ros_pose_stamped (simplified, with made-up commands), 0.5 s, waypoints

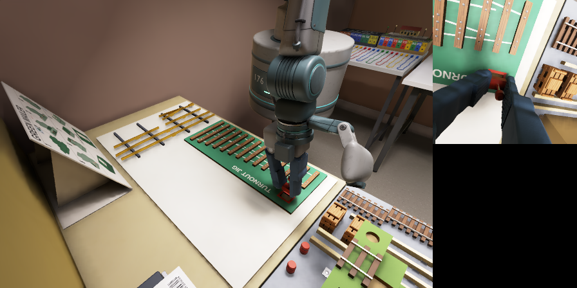R 411 369 729, -3 17 -99, -17 97 17, 22. Base. Camera 744 575 1126, -43 -67 -60, -83 56 -2
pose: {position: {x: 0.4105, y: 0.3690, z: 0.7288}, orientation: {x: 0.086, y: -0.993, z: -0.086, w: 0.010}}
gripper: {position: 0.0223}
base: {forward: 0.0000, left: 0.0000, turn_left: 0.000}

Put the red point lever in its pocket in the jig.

pose: {position: {x: 0.4116, y: 0.3707, z: 0.7168}, orientation: {x: 0.087, y: -0.993, z: -0.083, w: 0.010}}
gripper: {position: 0.0194}
base: {forward: 0.0002, left: -0.0001, turn_left: 0.000}
